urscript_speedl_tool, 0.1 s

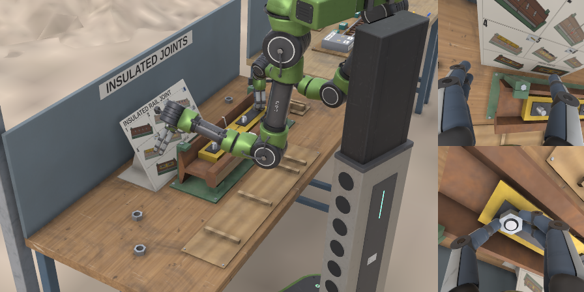R 168 1282 2336, 0 100 -1, 18 -1 -98, 28, tips 0 -23 143, 12 21 145, -12 22 145. L -186 1206 1953, -29 88 37, 43 -23 88, 126, tips 0 75 145, 12 -74 146, -12 -73 147. Base. Camera 1415, 0 54 84, 100 0 0

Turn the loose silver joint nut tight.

speedl(in_tool([0.001, 0.002, -0.005, 0.01, 0.02, 0.81]), a=5) # right
rq_move(230) # right
set_thumb([0.000, 0.000, 0.000]) # right
set_index([0.000, 0.000, 0.000]) # right
set_middle([0.000, 0.000, 0.000]) # right
speedl(in_tool([0.000, 0.000, 0.000, 0.00, 0.00, 0.00]), a=5) # left
rq_move(0) # left
set_thumb([0.000, 0.000, 0.000]) # left
set_index([0.000, 0.000, 0.000]) # left
set_middle([0.000, 0.000, 0.000]) # left
set_base([0.000, 0.000, 0.00])
